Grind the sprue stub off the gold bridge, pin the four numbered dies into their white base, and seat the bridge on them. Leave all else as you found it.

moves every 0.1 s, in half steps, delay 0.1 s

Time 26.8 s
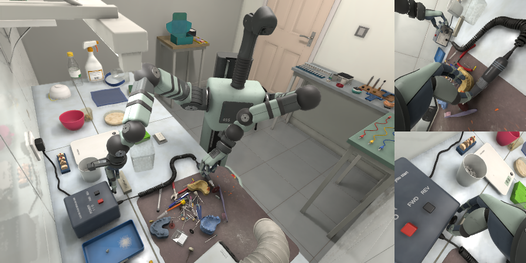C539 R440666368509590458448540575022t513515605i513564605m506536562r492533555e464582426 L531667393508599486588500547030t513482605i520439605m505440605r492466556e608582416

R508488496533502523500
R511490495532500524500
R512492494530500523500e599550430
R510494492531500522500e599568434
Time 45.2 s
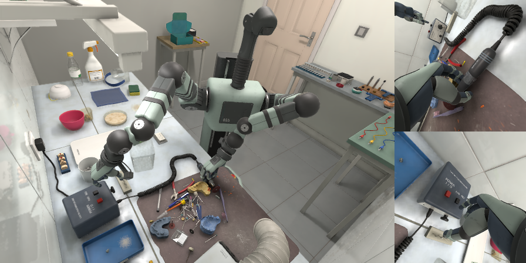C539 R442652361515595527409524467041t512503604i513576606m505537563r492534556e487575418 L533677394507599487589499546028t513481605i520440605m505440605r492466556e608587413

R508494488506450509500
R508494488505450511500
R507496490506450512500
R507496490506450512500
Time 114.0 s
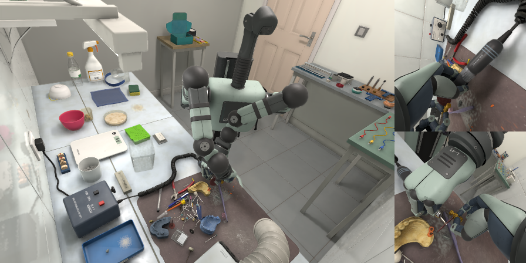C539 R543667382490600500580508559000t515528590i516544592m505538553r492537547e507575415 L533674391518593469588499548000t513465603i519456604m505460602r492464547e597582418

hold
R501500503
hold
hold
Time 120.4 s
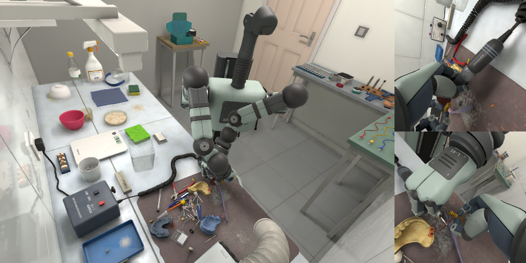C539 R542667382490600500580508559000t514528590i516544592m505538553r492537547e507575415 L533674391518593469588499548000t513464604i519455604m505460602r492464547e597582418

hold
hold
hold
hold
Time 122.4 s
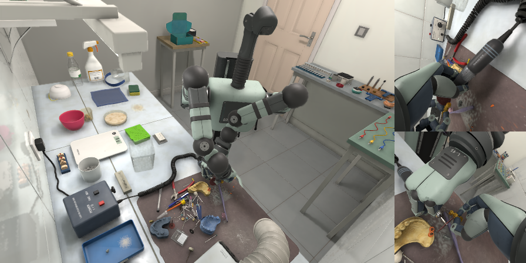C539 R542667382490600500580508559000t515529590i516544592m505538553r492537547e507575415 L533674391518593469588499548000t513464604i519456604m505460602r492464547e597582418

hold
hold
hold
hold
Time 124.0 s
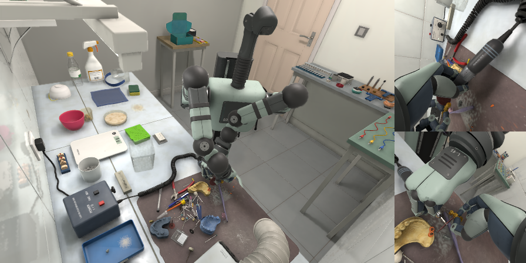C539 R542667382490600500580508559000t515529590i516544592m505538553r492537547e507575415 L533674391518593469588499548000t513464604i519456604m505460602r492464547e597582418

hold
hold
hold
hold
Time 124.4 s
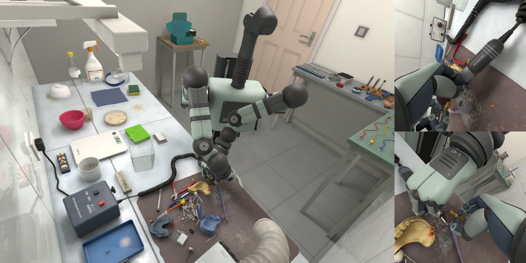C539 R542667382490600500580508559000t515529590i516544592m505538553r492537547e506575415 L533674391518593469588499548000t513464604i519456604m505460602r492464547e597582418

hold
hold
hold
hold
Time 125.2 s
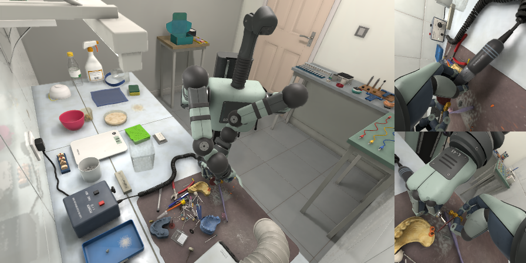C539 R542667382490600500580508559000t515529590i516544592m505538553r492537547e506575415 L533674391518593469588499548000t513464604i519456604m505460602r492464547e597582418

hold
hold
hold
hold
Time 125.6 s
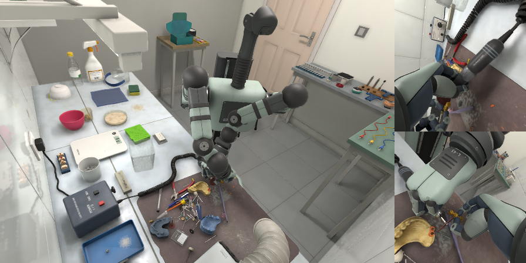C539 R542667382490600500580508559000t515529590i516544592m505538553r492537547e506575415 L533674391518593469588499548000t513464604i519456604m505460602r492464547e597582418

hold
Lm499503499
hold
hold
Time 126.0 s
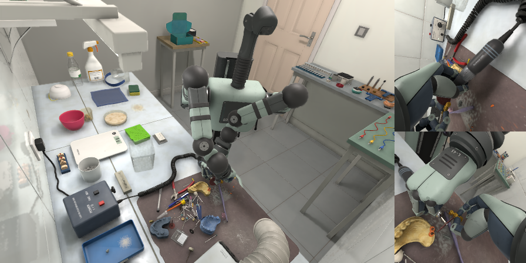C539 R542667382490600500580508559000t515529590i516544592m505538553r492537547e506575415 L533674391518593469588499548000t513464604i519456604m505460602r492464547e597582418

hold
hold
hold
hold
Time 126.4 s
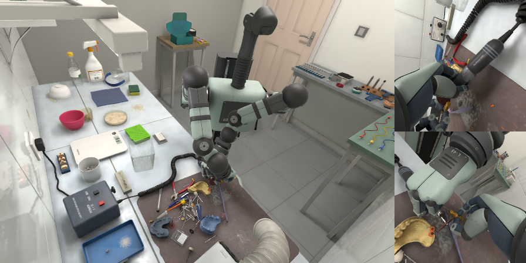C539 R542667382490600500580508559000t515529590i516544592m505538553r492537547e506575415 L533674391518593469588499548000t513464604i519456604m505460602r492464547e597582418

hold
hold
hold
hold
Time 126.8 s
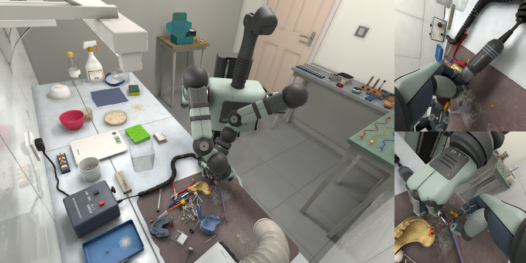C539 R542667382490600500580508559000t515529590i516544592m505538553r492537547e506575415 L533674391518593469588499548000t513464604i519456604m505460602r492464547e597582418

hold
hold
hold
hold
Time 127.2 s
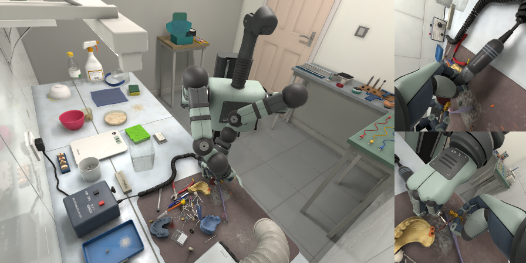C539 R542667382490600500580508559000t515529590i516544592m505538553r492537547e506575415 L533674391518593469588499548000t513464604i519456604m505460602r492464547e597582418

hold
hold
hold
hold
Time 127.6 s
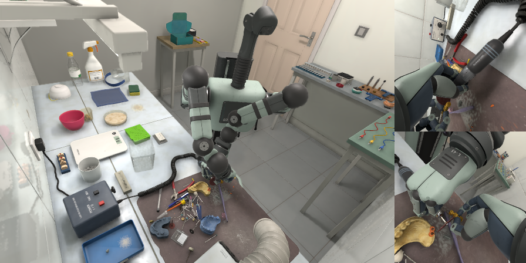C539 R542667382490600500580508559000t515529590i516544592m505538553r492537547e506575415 L533674391518593469588499548000t513464604i519456604m505460602r492464547e597582418

hold
hold
hold
hold
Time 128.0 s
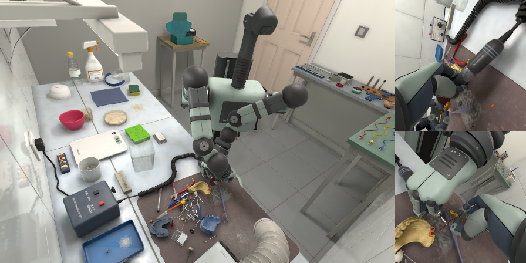C539 R542667382490600500580508559000t515529590i516544592m505538553r492537547e506575415 L533674391518593469588499548000t513464604i519456604m505460602r492464547e597582418

hold
hold
hold
R500500500
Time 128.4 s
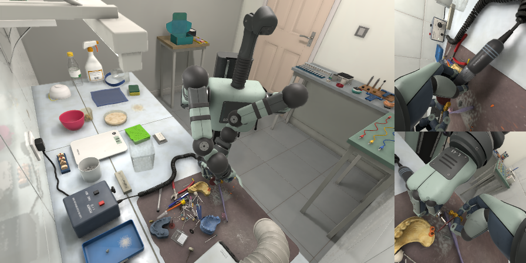C539 R542667382490600500580508559000t515529590i516544592m505538553r492537547e506575415 L533674391518593469588499548000t513464603i519456604m505460602r492464547e597582418

hold
Rt501506497
R501498503
hold
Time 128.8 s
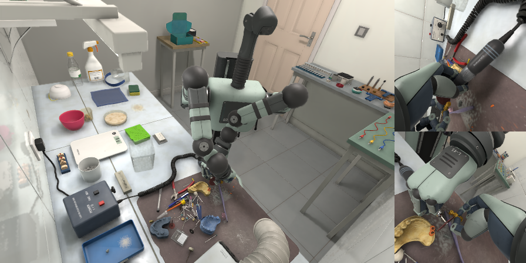C539 R542667382490600500580508559000t515529590i516544592m505538553r492537547e506575415 L533674391518593469588499548000t513464603i519456604m505460602r492464547e597582418

hold
hold
hold
hold
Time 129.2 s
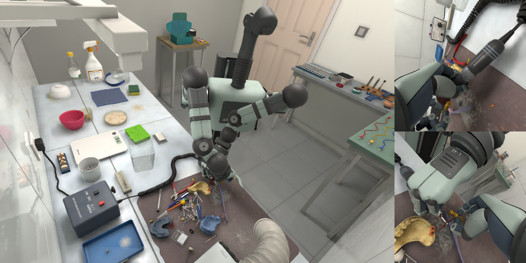C539 R542667382490600500580508559000t515529590i516544592m505538553r492537547e506575415 L533674391518593469588499548000t513464603i519456604m505460602r492464547e597582418

hold
hold
hold
hold
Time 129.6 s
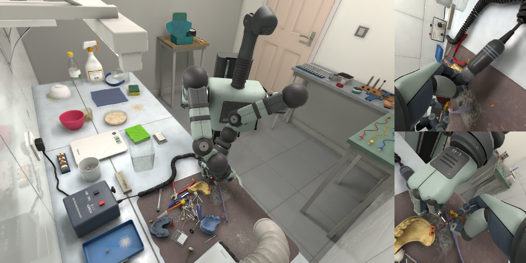C539 R542667382490600500580508559000t515529590i516544592m505538553r492537547e506575415 L533674391518593469588499548000t513464603i519456604m505460602r492464547e597582418

hold
hold
hold
hold
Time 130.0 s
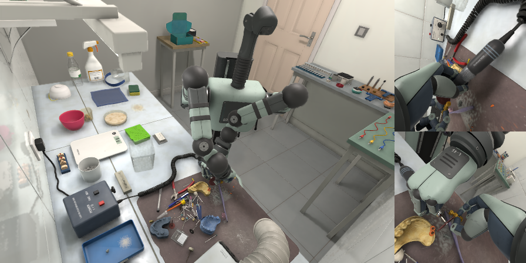C539 R542667382490600500580508559000t515529590i516544592m505538553r492537547e506575415 L533674391518593469588499548000t513464603i519456604m505460602r492464547e597582418

hold
hold
hold
hold
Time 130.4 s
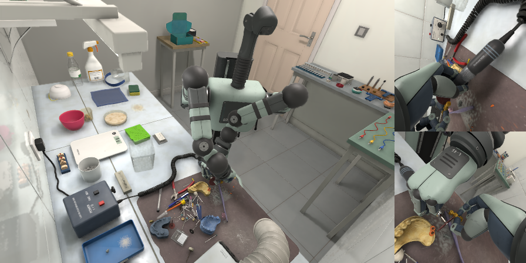C539 R542667382490600500580508559000t515529590i516544592m505538553r492537547e506575415 L533674391518593469588499548000t513464603i519456604m505460602r492464547e597582418

hold
hold
hold
hold
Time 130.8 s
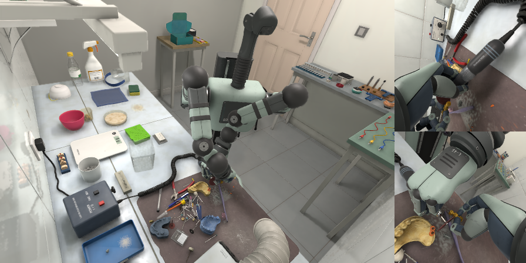C539 R542667382490600500580508559000t515529590i516544592m505538553r492537547e506575415 L533674391518593469588499548000t513464603i519456604m505460602r492464547e597582418

hold
hold
hold
hold
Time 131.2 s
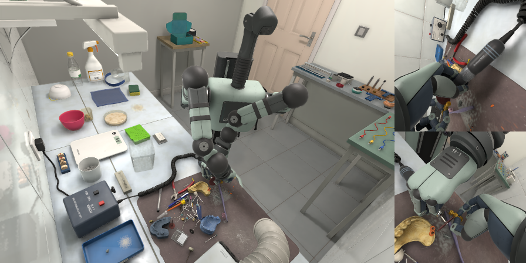C539 R542667382490600500580508559000t515529590i516544592m505538553r492537547e506575415 L533674391518593469588499548000t513464603i519456604m505460602r492464547e597582418

hold
hold
Li499505498
hold
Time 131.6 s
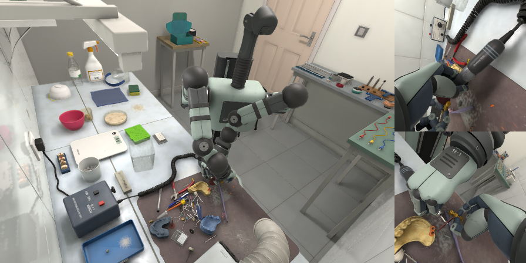C539 R542667382490600500580508559000t515529590i516544592m505538553r492537547e506575415 L533674391518593469588499548000t513464603i519456604m505460602r492464547e597582418

hold
hold
hold
hold
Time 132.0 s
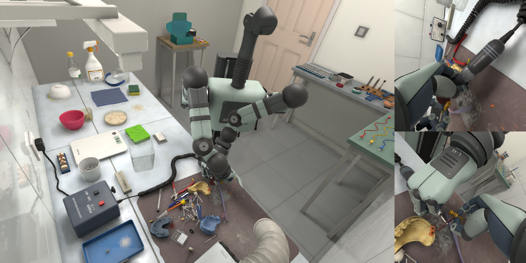C539 R542667382490600500580508559000t515529590i516544592m505538553r492537547e506575415 L533674391518593469588499548000t513464603i519456604m505460602r492464547e597582418

Rt502506498i501495497
hold
hold
hold
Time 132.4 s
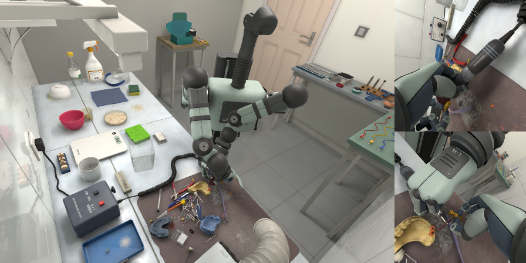C539 R542667382490600500580508559000t515529590i517544592m505538553r492537547e506575415 L533674391518593469588499548000t513464603i519456604m505460602r492464547e597582418

hold
hold
R502498501
R503498499
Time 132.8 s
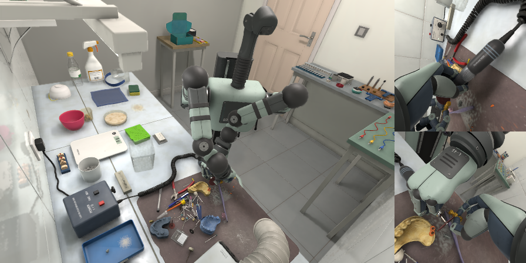C539 R542667382490600500580508559000t516529590i517545592m505538553r492537547e506575415 L533674391518593469588499548000t513464603i519456604m505460602r492464547e597582418

R504498498
R506498499
hold
hold
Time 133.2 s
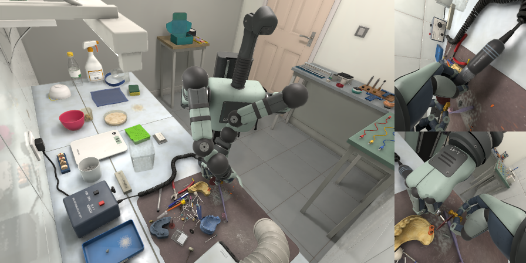C539 R542667381490600501580508559000t516529590i517545592m505538553r492537547e506575414 L533674391518593469588499548000t513464603i519456604m505460602r492464547e597582418

R502498501
hold
hold
hold
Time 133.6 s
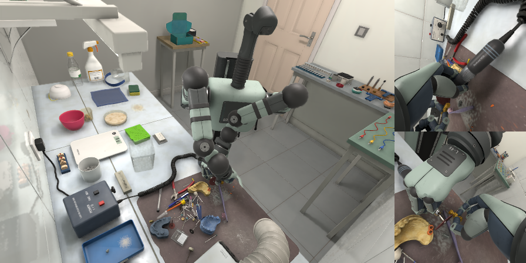C539 R543667381490600500580508559000t516529590i517545592m505538553r492537547e507575414 L533674391518593469588499548000t513464603i519456604m505460602r492464547e597582418

hold
hold
hold
hold
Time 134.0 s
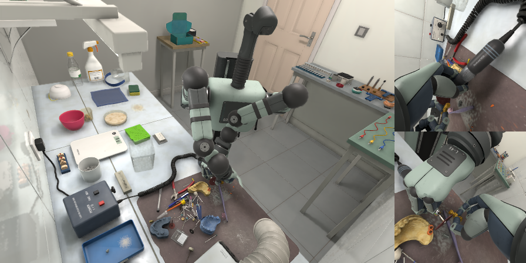C539 R543667381490600500580508559000t516529590i517545592m505538553r492537547e507575414 L533674391518593469588499548000t513464603i519456604m505460602r492464547e597582418

hold
hold
hold
hold
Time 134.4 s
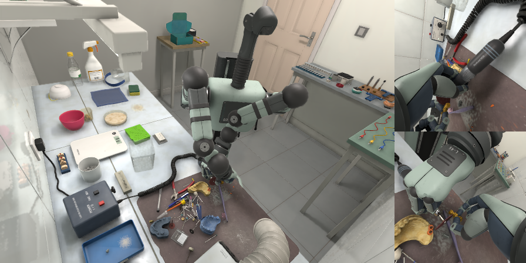C539 R543667381490600500580508559000t516529590i517545592m505538553r492537547e507575414 L533674391518593469588499548000t513464603i519456604m505460602r492464547e597582418

hold
hold
hold
hold
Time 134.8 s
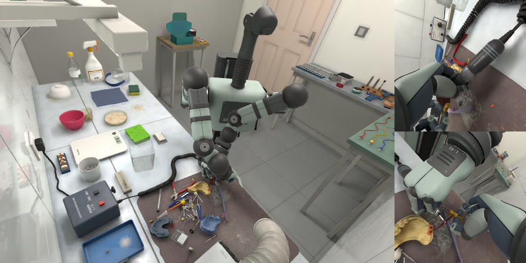C539 R543667381490600500580508559000t516529590i517545592m505538553r492537547e507575414 L533674391518593469588499548000t513464603i519456604m505460602r492464547e597582418

hold
hold
hold
hold
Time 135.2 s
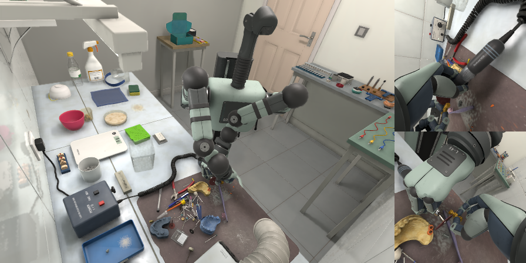C539 R543667381490600500580508559000t516529590i517545592m505538553r492537547e507575414 L533674391518593469588499548000t513464603i519456604m505460602r492464547e597582418

hold
hold
hold
hold
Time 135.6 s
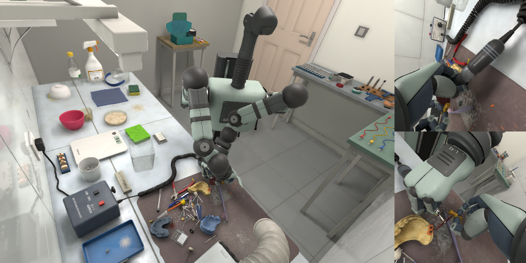C539 R543667381490600500580508559000t516529590i517545592m505538553r492537547e507575414 L533674391518593469588499548000t513464603i519456604m505460602r492464547e597582418

hold
hold
hold
hold
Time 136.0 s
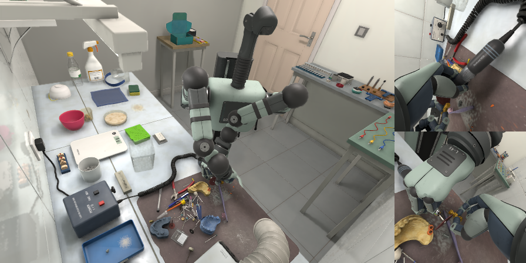C539 R543667381490600500580508559000t516529590i517545592m505538553r492537547e507575414 L533674391518593469588499548000t513464603i519456604m505460602r492464547e597582418

R504498505
R507498507 Lm500503498
R509498508
R509496508
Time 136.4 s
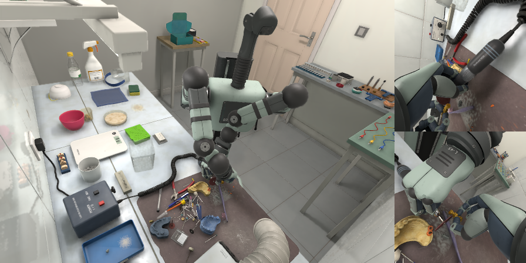C539 R543667381490600500580508559000t516529590i517545592m505538553r492537547e507575414 L533674391518593469588499548000t513464603i519456604m505460602r492464547e597582418

L501496503502500501500
R504494505 L501494503503500502500
L501492503503500502500
R503494502 L502492501503500502500
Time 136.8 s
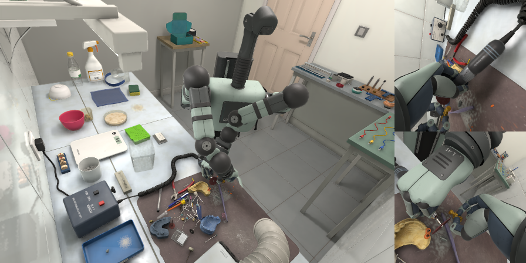C539 R544667382490600500580508559000t516529590i517545592m505538553r492537547e507575415 L532674391517594470588499548000t513464603i519456604m505461602r492464547e598582418

R503494502 L502492501504500501500
R503494502 L501494503504500501500m500501500
L501494503503500502500
L501494503503500502500
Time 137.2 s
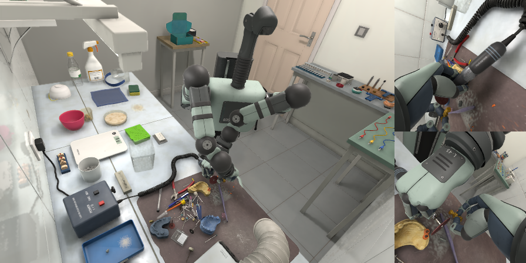C539 R545666382490600500580508559000t516529590i517545592m505538553r492537547e507574415 L532673391517595473588498548000t513464603i519456604m505461602r492464547e599582418

hold
L502496501
hold
hold
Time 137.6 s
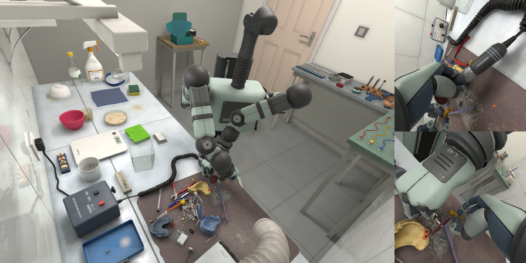C539 R545666382490600500580508559000t516529590i517545592m505538553r492537547e507574415 L532672392516595474588498548000t513464603i519456604m505460603r492464547e600582417

hold
hold
hold
hold
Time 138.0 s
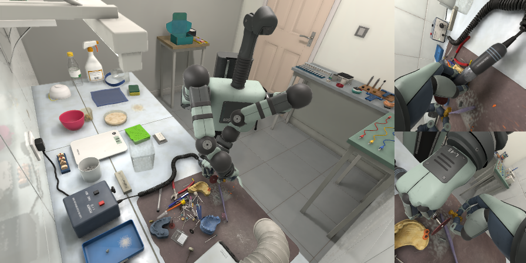C539 R545666382490600500580508559000t516529590i517545592m505538553r492537547e507574415 L532672391516595474588498548000t513464603i519456604m505460603r492464547e600582417

hold
hold
hold
hold
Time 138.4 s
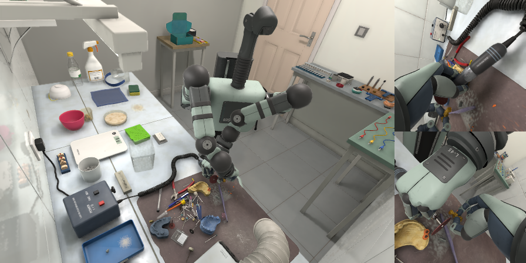C539 R545666382490600500580508559000t516529590i517545592m505538553r492537547e507574415 L532672391516595474588498548000t513464603i519456604m505460603r492464547e600582417

hold
hold
hold
hold
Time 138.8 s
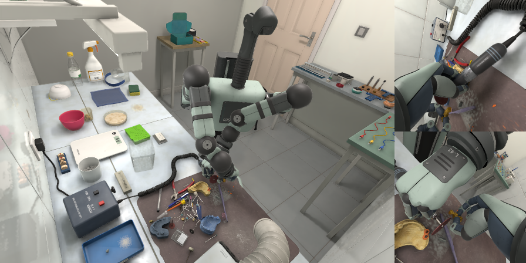C539 R545666382490600500580508559000t516529590i517545592m505538553r492537547e507574415 L532672391516595474588498548000t513464603i519456604m505460603r492464547e600582417

hold
hold
hold
hold
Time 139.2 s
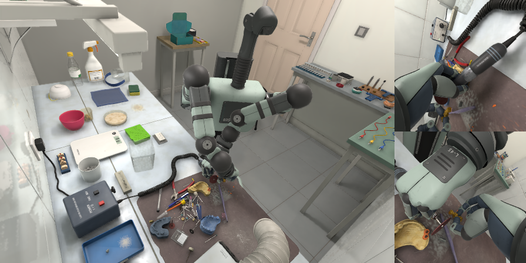C539 R545666382490600500580508559000t516529590i517545592m505538553r492537547e507574415 L532672391516595474588498548000t513464603i519456604m505460603r492464547e600582417

hold
hold
hold
hold
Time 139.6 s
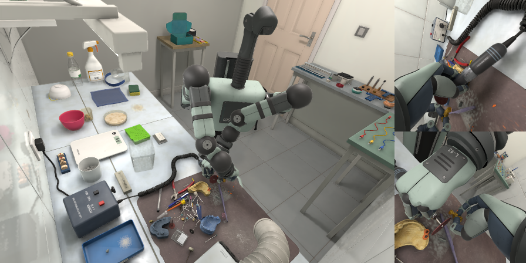C539 R545666382490600500580508559000t516529590i517545592m505538553r492537547e507574415 L532672391516595474588498548000t513464603i519456604m505460603r492464547e600582417

hold
hold
hold
hold
